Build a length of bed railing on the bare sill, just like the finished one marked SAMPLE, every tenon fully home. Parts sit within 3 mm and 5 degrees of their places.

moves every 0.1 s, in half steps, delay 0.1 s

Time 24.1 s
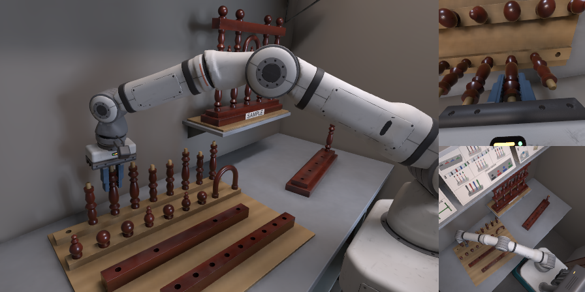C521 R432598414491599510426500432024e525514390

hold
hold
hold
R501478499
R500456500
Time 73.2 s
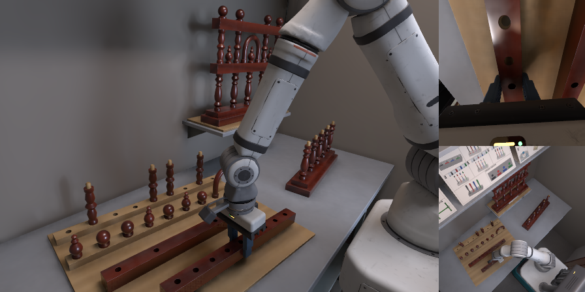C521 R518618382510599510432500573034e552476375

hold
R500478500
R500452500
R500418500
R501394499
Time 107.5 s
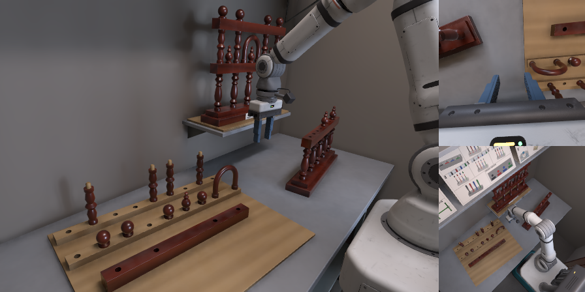C521 R535578460501600500426501433044e587463405

R391546426
R391544426
R389544425
R388544426
R388546426
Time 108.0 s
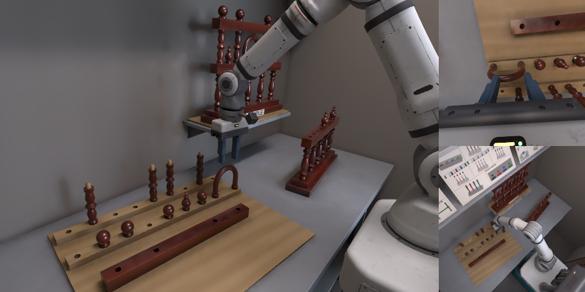C521 R507589441501600500426501433044e570469403

R393546429
R403544434
R419538446
R444532464
R466524480
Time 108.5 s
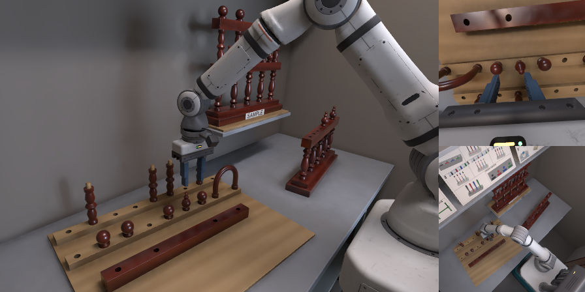C521 R483600425501600500426501433044e551481399

R486514491
hold
hold
hold
R500518500
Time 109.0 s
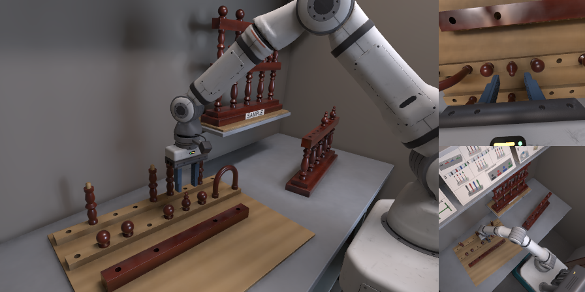C521 R481602423500600500426500433044e548484398

R500538500
R500558500
R499562501
R500556500
R500540500
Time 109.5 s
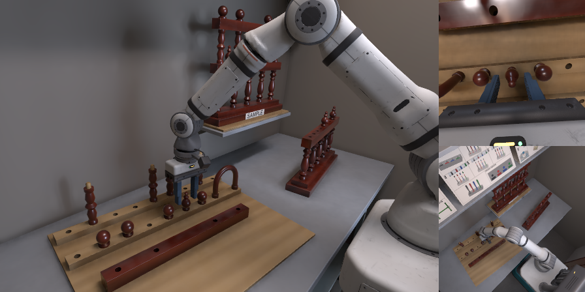C521 R481614423500600500426500433044e544489400

R500520500
hold
R500500500
hold
R500500500500500500460
R500500500500500500460
R500498500500500500460
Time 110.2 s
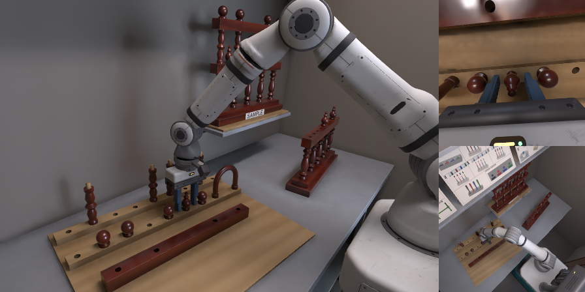C521 R480618423500600500426500433044e541492400

hold
R500498500500500500465
hold
R500498500
R501482499
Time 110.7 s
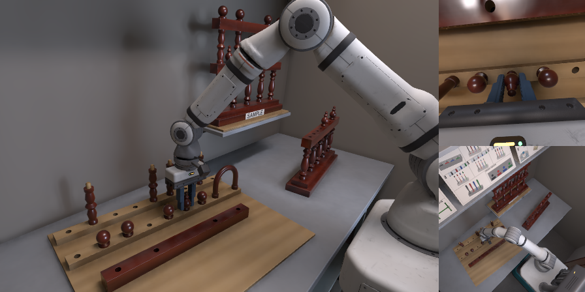C521 R480618423500600500426500433025e541492400

R501466499
R501472499
hold
R499500501
hold
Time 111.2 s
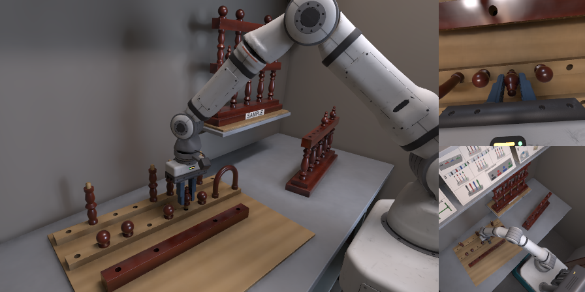C521 R481613423500600500426500433025e543489400

hold
hold
R503480500
R505458503
R519432510
R536420519
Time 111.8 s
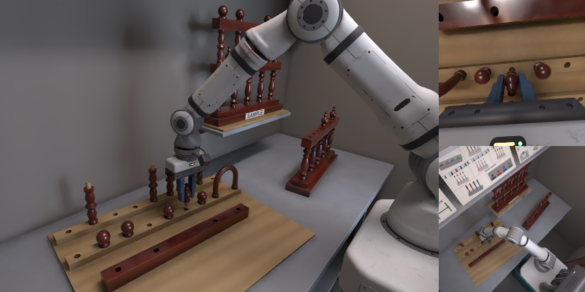C521 R481609423500600500426500433025e545487399

R562416533
R584424546
R603440555
R609454558
R613462560
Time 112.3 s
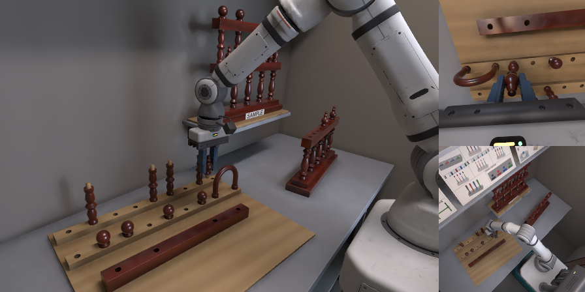C521 R498590432499600500426499433025e563473400

R611462561
R613462563
R613464563
R613464560
R613464560
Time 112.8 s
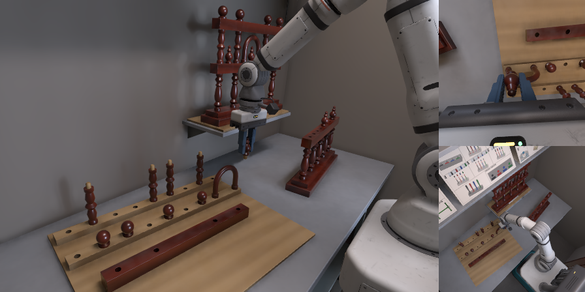C521 R526580448499600499426499433025e582463401

R613462563
R613464563
R613464563
R613464560
R613462563
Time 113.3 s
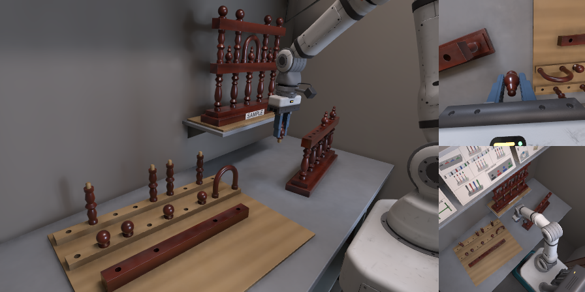C521 R555571463499600499426499433025e598459400

R610464562
R602468556
R588476550
R565486536
R543498526
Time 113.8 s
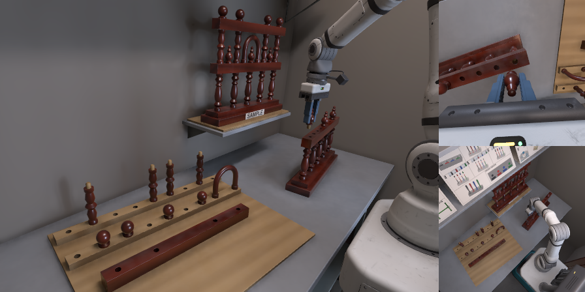C521 R581562478500600499426499433025e607457401

R522502512
hold
hold
hold
R499508501
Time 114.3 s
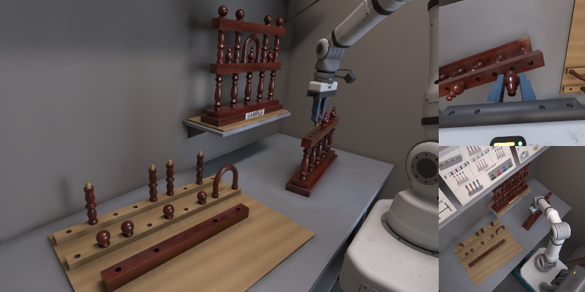C521 R587562481500600500426500433025e608458402

R496516501
R496520501
R499520501
R500522500
R500524500
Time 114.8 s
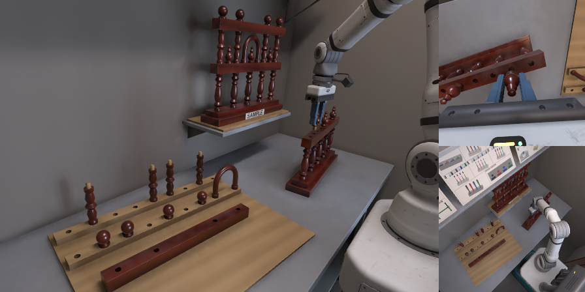C521 R587566481500600500426500433025e607459404

R500524500
R500522500
R500520500
R500518500
R500512500
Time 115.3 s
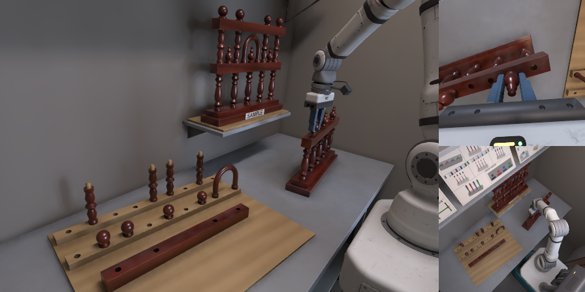C521 R587572481500600500426500433025e606460407

hold
hold
R500500500
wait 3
R500500500500500500519
hold
hold
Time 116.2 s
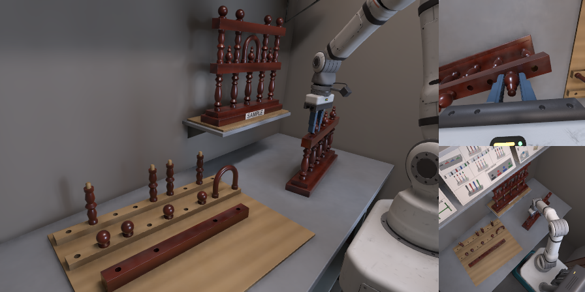C521 R587572481500600500426500433025e606460408

hold
hold
hold
R500494500
R500480500
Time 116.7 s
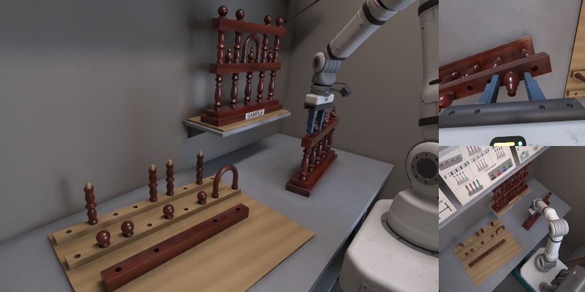C521 R587572481500600500426500433044e606460408

R499458499
R490432495
R475422490500492500500
R452438479500472497500
R428470468500452494500
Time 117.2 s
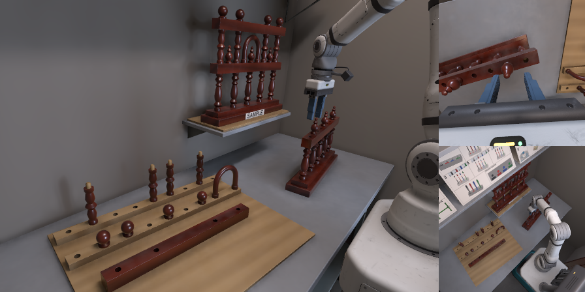C521 R583559480500600500429500430044e607458401

R409508461500440494500
R397536458499436496500
R392552457497434494500
R389558454499434493500
R388560453500434494500
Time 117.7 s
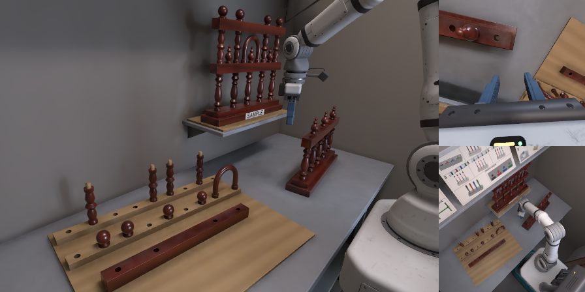C521 R559564470506600501476503403044e600458400

R388560453500434494500
R388560456499434496500
R388562456499436496500
R388562456499440496500
R393558456499444496500
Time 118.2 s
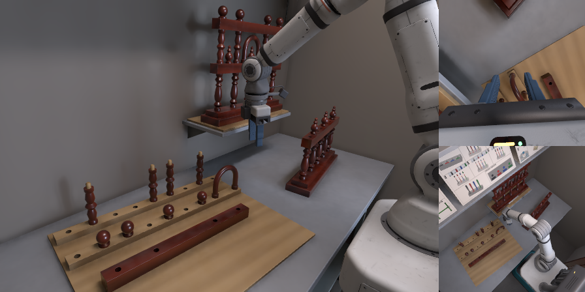C521 R530579458510599505533502406044e582464405

R406554464500450497500
R428546474500458497500
R456534483500468500500
R479520492500480500500
R495506497500490500500
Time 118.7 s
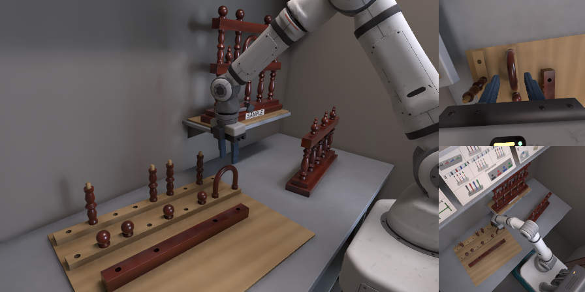C521 R511591450511599509566500425044e565473406

hold
R500500500
hold
R501504501
R501514501
R501526499
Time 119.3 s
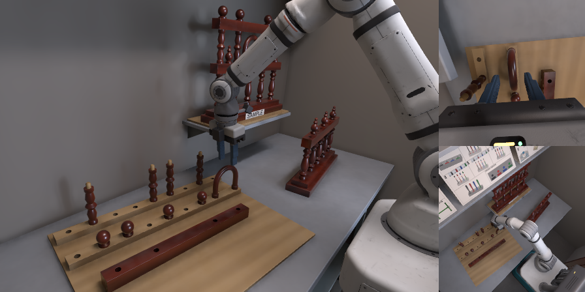C521 R511592450510599509568500427044e565474406

R501538499
R500540500
R500534500
R500522500
hold
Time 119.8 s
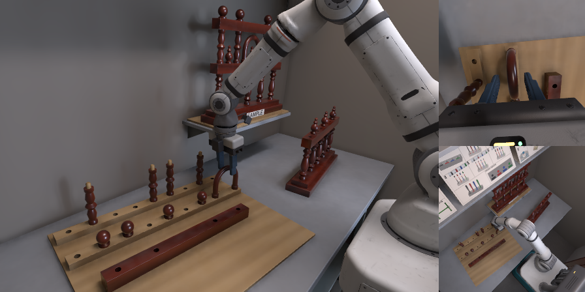C521 R511601450510599509568500426044e561477408

hold
hold
R500500500500500500460
R500500500500500500460
R500500500500500500460
R500498500500500500460
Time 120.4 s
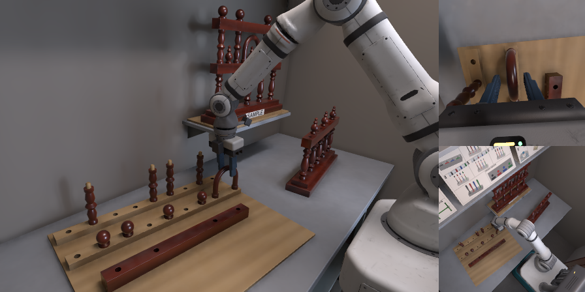C521 R511602450511599509568500426037e560478409

R500498500500500500467
R500500500
hold
hold
R500494500
R501476499
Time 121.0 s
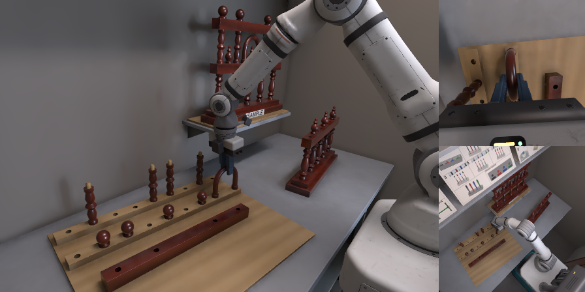C521 R511602450510599509568500426017e560478409

R501466499
R501476499
hold
hold
hold
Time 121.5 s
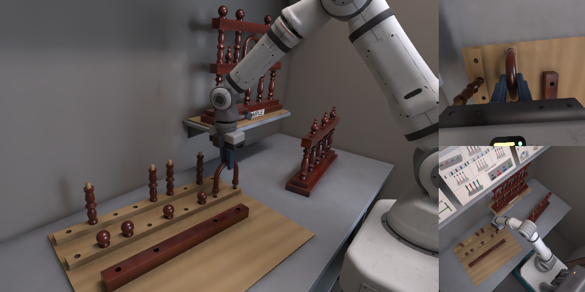C521 R511597450510599509568500427017e562476407

R503480503
R508462506
R529444520500498500500
R551436535500496500500
R574436555500494500500
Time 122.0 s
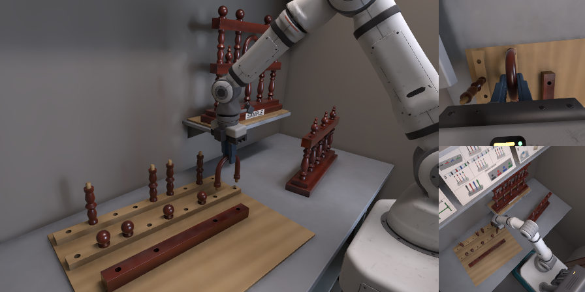C521 R513590452510599509568500427017e566473406

R587442564500494500500
R595448570500494500500
R600452572501492499500
R600454572501492499500
R598454573501492499500
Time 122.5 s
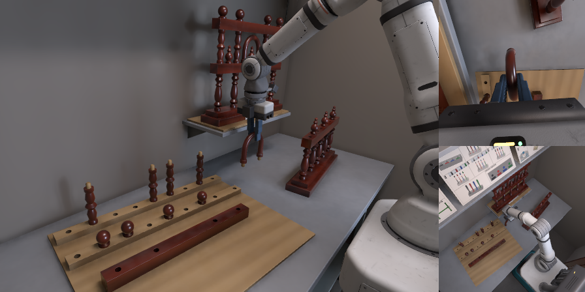C521 R535576468509599510572500431017e583465407

R598454573501494499500
R598454573501494499500
R598454573500492500500
R598454573500492500500
R598454573501492499500
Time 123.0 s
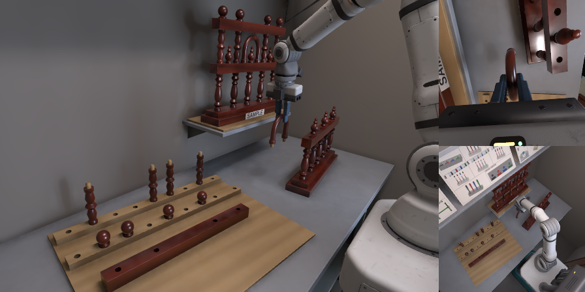C521 R560564487508599510577500436017e596462409

R597454572501492499500
R598454570501494499500
R597456572501494499500
R589462566500494497500
R575468556499494499500
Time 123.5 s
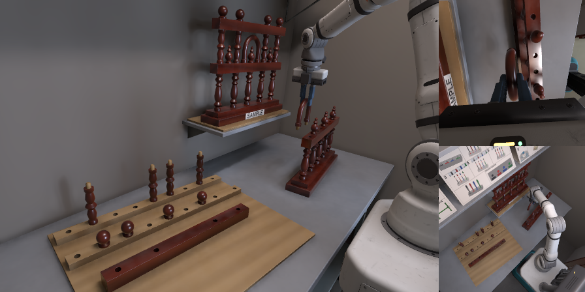C521 R586552505508599511581501441017e604462414

R556482541500496500500
R537494526
R518500514501498499500
hold
R500500500
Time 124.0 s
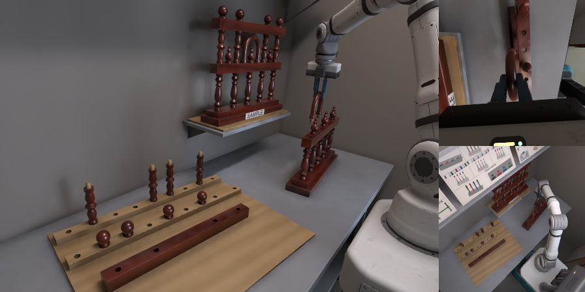C521 R599548515508599511583500444017e608465419

hold
hold
hold
R512500492
R525502483
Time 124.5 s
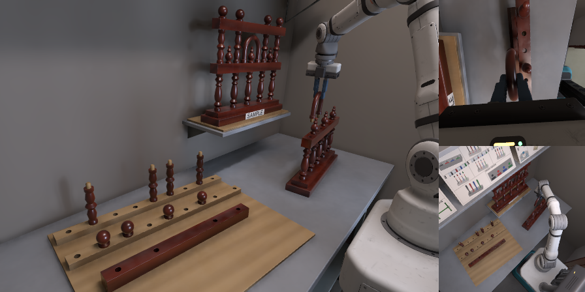C521 R599549515508599511583500444017e608465419

R535502476
R535504476
R526508484
R516510491
R507510496
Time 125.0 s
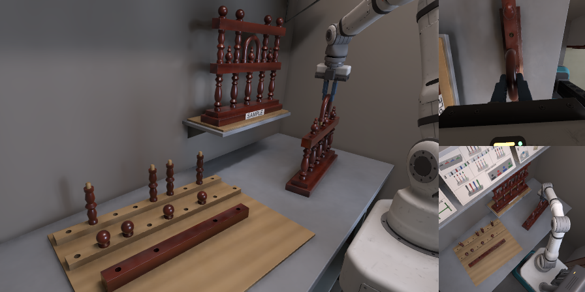C521 R606550510508599512583500444017e611462415

R501512499
R500514500
R500516500
R500516500
R500516500
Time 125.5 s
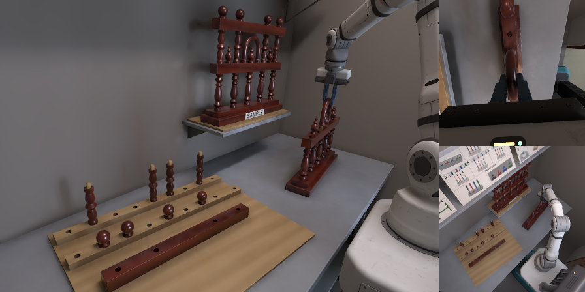C521 R607554510508599511583500444017e611463416

R500516500
R500514500
R500508500
hold
hold
R500500500
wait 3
